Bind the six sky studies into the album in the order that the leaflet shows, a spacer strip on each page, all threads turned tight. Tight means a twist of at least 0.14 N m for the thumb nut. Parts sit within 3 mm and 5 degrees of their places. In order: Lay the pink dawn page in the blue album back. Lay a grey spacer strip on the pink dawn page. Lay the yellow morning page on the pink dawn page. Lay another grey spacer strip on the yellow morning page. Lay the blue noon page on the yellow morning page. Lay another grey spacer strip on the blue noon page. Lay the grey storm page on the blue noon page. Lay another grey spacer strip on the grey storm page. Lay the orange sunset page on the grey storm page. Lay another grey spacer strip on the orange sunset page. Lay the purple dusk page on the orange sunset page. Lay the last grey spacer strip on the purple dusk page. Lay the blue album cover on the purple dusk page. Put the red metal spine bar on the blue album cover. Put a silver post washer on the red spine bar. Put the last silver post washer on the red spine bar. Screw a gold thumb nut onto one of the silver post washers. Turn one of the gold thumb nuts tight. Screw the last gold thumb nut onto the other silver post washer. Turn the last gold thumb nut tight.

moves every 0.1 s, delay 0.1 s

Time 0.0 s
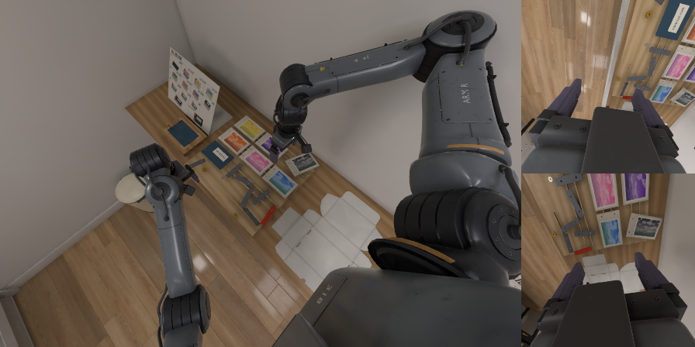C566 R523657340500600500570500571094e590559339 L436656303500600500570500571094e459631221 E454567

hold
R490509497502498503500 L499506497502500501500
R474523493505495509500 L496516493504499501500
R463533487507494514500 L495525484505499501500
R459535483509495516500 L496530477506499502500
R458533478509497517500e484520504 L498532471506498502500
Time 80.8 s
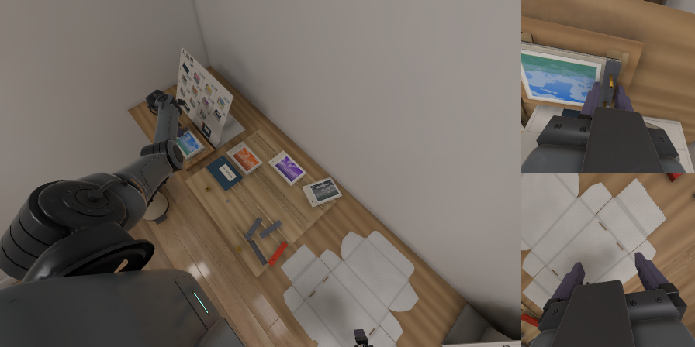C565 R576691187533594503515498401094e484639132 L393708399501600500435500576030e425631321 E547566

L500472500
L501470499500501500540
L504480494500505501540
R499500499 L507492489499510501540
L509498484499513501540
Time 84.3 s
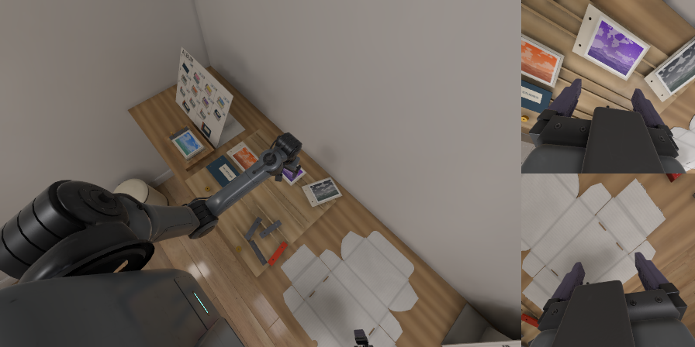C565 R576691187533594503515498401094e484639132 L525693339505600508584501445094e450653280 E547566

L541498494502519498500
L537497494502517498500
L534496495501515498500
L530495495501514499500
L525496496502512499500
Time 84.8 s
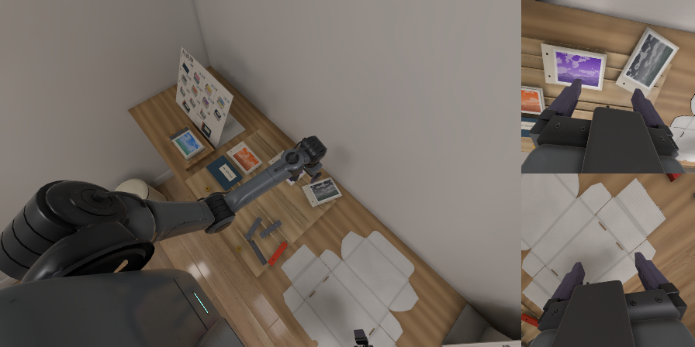C565 R575691187533594503515498401094e484639132 L545692336510599508563500422094e464648283 E547566

L514498498
L503499499500502499500
hold
hold
B501499499
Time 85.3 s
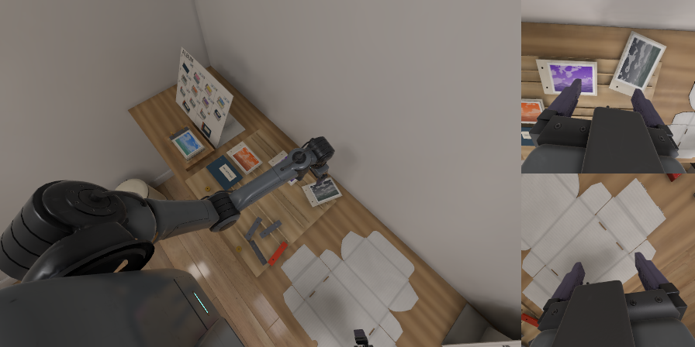C565 R575691187533594503515498401094e484639132 L551691335512599509553501415094e468646284 E547566

B505495490
L501500500 B511489475
B514485466
B512487471
hold
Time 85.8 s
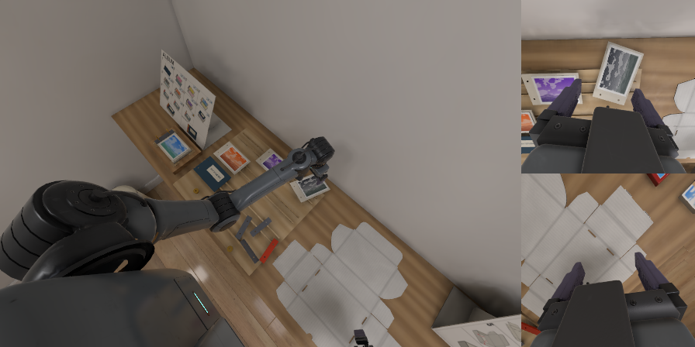C567 R577687179534594503513498401094e483635126 L556687328513599509552501414094e468642278 E547566

hold
hold
hold
hold
hold
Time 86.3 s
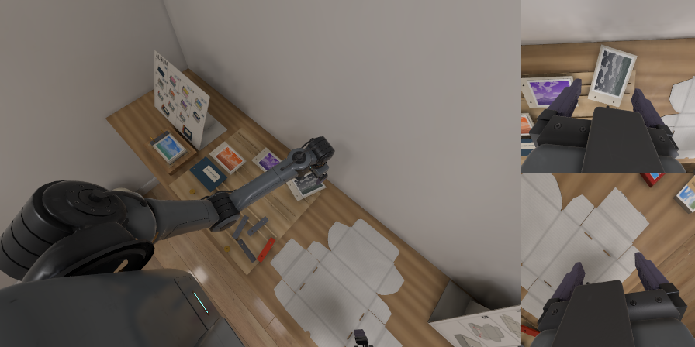C566 R577687184533594503514498401094e485635130 L553687333512599509553501415094e469642281 E547566

hold
hold
L500503499499500501500
L500516498495502505500
L500529496491505510500
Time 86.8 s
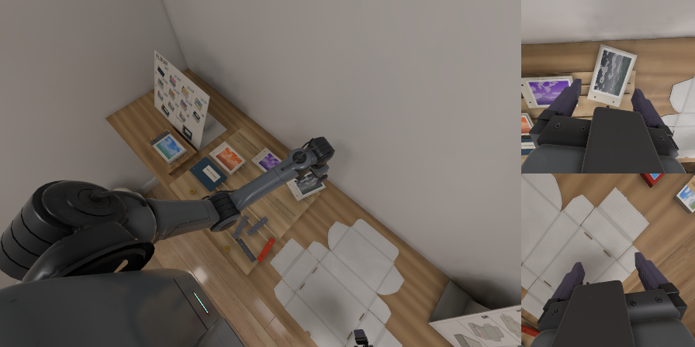C566 R577687184533594503514498401094e485635130 L553688332511599507553500415094e470642281 E547566

L500534494490506512500
L500532494490506512500
L499523495493504509500
L499513498496502505500
L499506499498501502500
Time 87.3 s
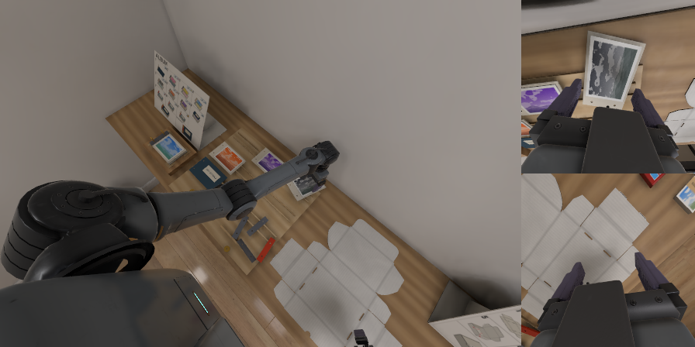C566 R578687187533594503515498401094e486635132 L553704332491599491545496411094e482633290 E547566

hold
hold
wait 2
L498508499497500498500
L497515499495499497500
L497514499496499498500
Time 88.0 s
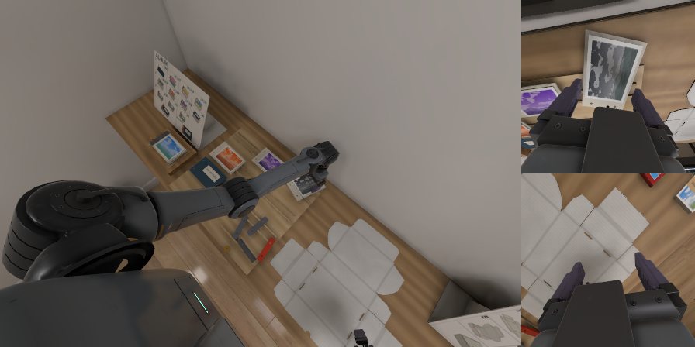C566 R577687184533594503515498401094e485635130 L553706330491599488544493411094e483631289 E547566

L499510499
L500508499
L499506499
L500503499
L501501498
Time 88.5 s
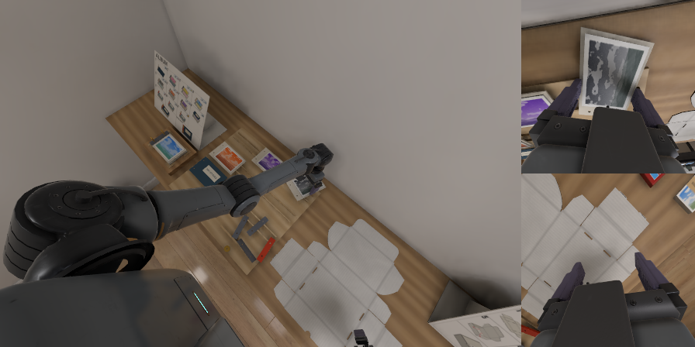C566 R577687184533594503514498401094e485635130 L552712329493599484545489411094e484630290 E547566

L501500498501500501500
L501502498503501501500
L500502499504501501500
L500502499503500502500
hold
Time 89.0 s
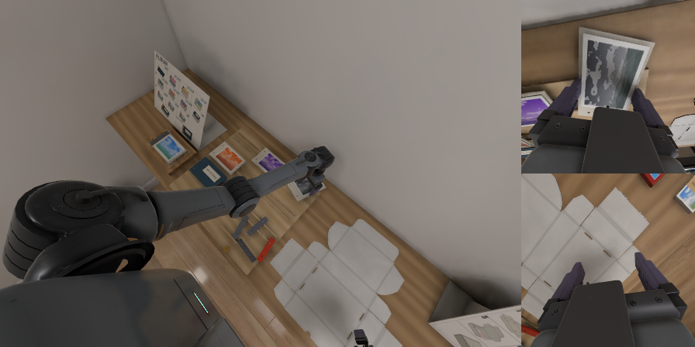C566 R577687184533594503514498401094e485635130 L552712328492599488544492411094e484630289 E547566

hold
hold
L499500500500500500488
hold
hold
hold
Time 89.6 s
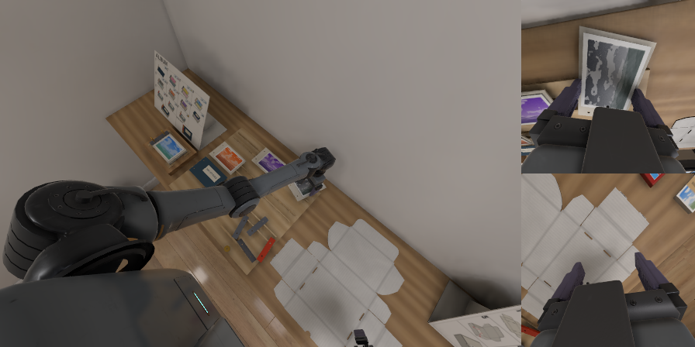C566 R577687184533594503515498401094e485635130 L552713328490599490545495411094e484630289 E547566

hold
hold
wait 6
Le503500494
hold
L501499499e503499494
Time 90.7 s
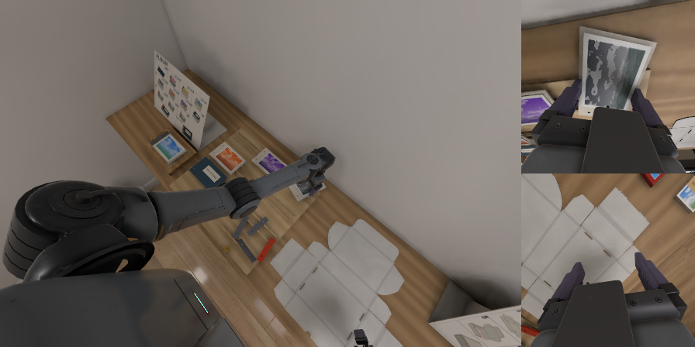C566 R577687184533594503514498401094e485635130 L552713328490599489545495411091e484630288 E547566

L500491500e500502495
L499482500500501500500
L491476500501503500500
L481473500501504499500
L467479498502506496500
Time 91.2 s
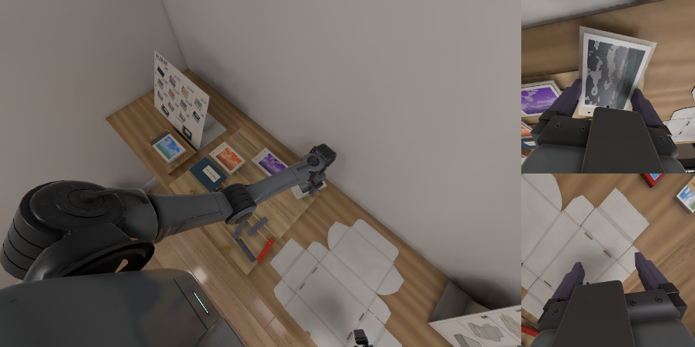C566 R578687187533594503515498401094e486635132 L550704331491599491542495410091e482634287 E547566

L457485496504507493500
L448488494506509491500
L443488495507511491500
L441487496508511491500
L440487496509512491500
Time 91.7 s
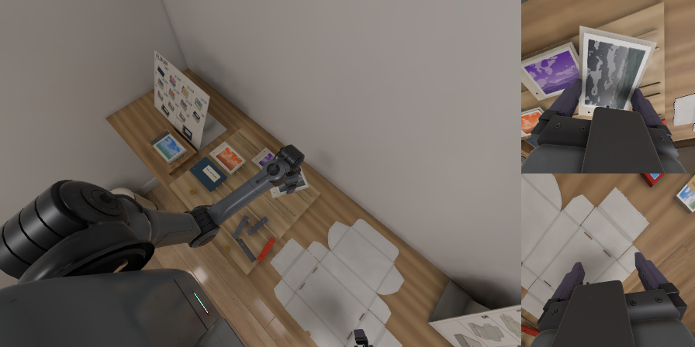C566 R577687184533594503515498401094e485635130 L524696326506600501526500403091e453649272 E547566

L439489495508513494500
L438493494507513499500
L437495495506513503500
L436497495505513506500
L436499494504513508500
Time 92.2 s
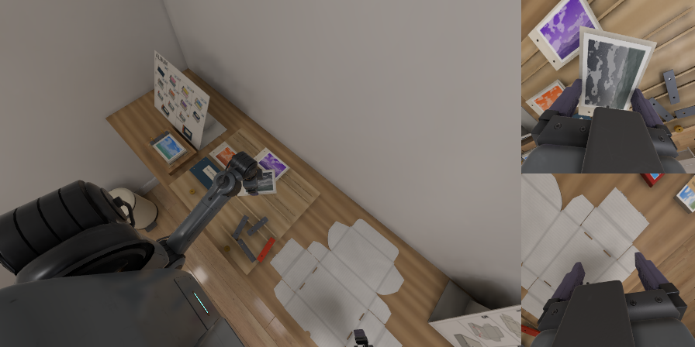C566 R577687184533594503515498401094e485635130 L490691323512599512502512401091e429651248 E547566

L436501494502513510500
L440501505499513509500e495495483
L446501519497513508500e512501497
L453500533496513506500e524507515
L456500542495514505500e526510532
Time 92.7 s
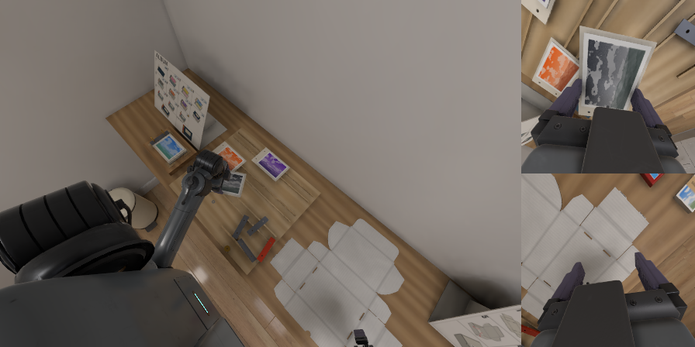C566 R577687184533594503514498401094e485635130 L457691327500599510475510404091e425649237 E547566

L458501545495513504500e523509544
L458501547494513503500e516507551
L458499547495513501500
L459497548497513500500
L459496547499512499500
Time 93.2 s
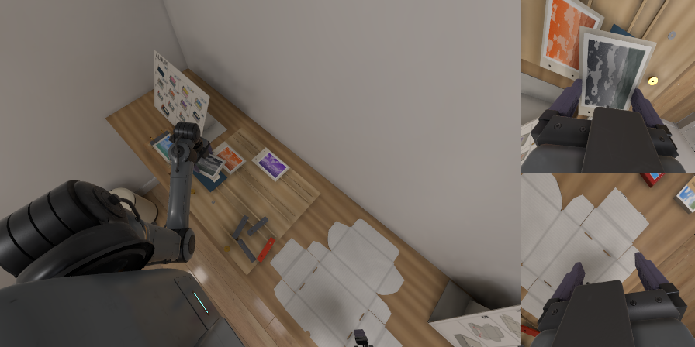C566 R577687184533594503515498401094e485635130 L434691352498600501450500413091e436652259 E547566

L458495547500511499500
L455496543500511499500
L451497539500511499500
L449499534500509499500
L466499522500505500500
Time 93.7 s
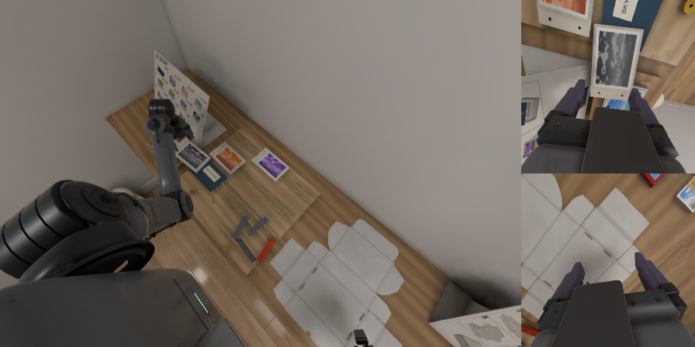C566 R577687184533594503515498401094e484635130 L411690373500600500434499425082e432648286 E547566

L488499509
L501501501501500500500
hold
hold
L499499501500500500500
